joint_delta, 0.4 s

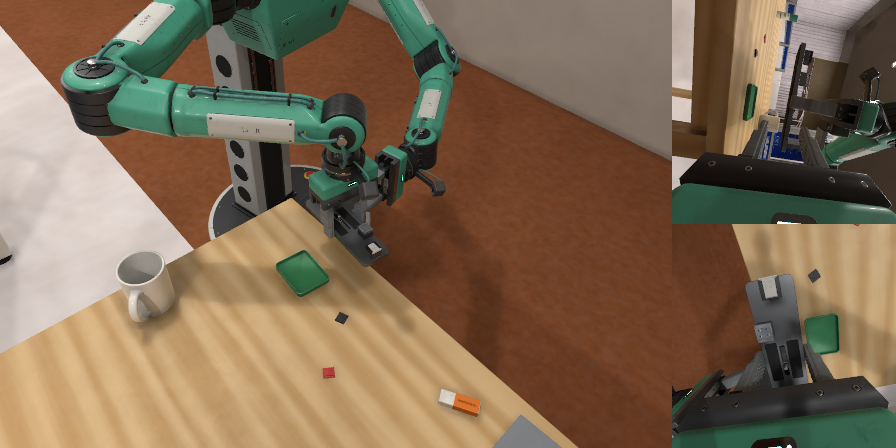R joints 87 67 -91 104 86 -85 53, 564 -412 909, 3 -1 -100, -28 -96 0, 56. L joints 49 -3 -72 71 -50 25 6, 541 -335 893, -2 -100 -1, 0 -1 100, 45. Torso joints 591. Camera 969 -936 1573, -44 55 -71, 78 63 0

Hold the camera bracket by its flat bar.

R502500502500502497500490 L507481497485497494499494
